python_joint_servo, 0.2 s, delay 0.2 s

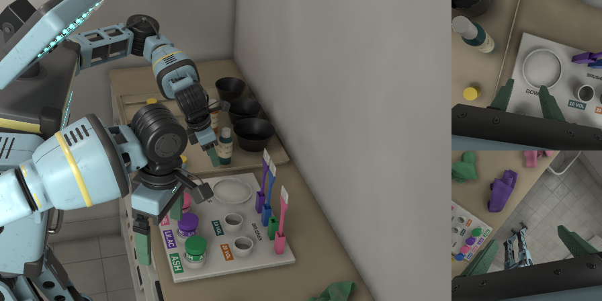R joints 8 120 26 102 -56 102 -132, 340 -439 441, 0 0 -100, -42 -91 0, 110. L joints 98 49 -99 116 63 -78 86, 467 227 120, 32 7 -95, 24 -97 1, 47. Torso joints 500. Base. Camera 369 -1248 1194, 7 81 -58, 100 -6 4
right.servo_j([0.144, 2.095, 0.449, 1.774, -0.970, 1.783, -2.299])
right.gripper.move(0.110)
left.servo_j([1.711, 0.849, -1.725, 2.022, 1.108, -1.362, 1.499])
left.gripper.move(0.047)
torso.move(0.500)
base.move(0.000, 0.000, 0.000)

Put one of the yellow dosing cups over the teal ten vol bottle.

right.servo_j([0.147, 2.095, 0.449, 1.774, -0.969, 1.784, -2.298])
left.servo_j([1.672, 1.098, -1.737, 2.071, 1.290, -1.337, 1.298])
